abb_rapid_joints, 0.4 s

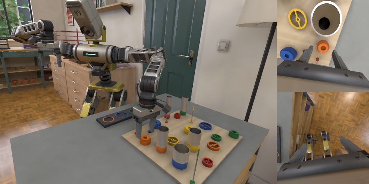R joints 117 45 -86 123 -61 98 -99, 312 -139 264, 0 0 -100, 0 -100 0, 110. L joints 102 59 -122 62 -74 74 56, 493 495 59, 0 0 -100, 84 -54 0, 63. Torso joints 311. Base. Camera 1043 619 427, -91 -27 -32, -30 95 4
T_ROB_R: MoveAbsJ [117.3,44.5,-85.9,122.7,-60.8,98.3,-98.9], vmax, fine, tool0;
T_ROB_R: g_MoveTo 110.0;
T_ROB_L: MoveAbsJ [102.3,59.2,-122.4,61.9,-73.6,74.1,56.1], vmax, fine, tool0;
T_ROB_L: g_MoveTo 63.5;
Set_torso [311.5];
Set_base [0.0,0.0,0.0];

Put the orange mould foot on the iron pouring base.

T_ROB_L: MoveAbsJ [99.3,58.5,-122.2,60.6,-73.0,71.6,55.5], vmax, fine, tool0;
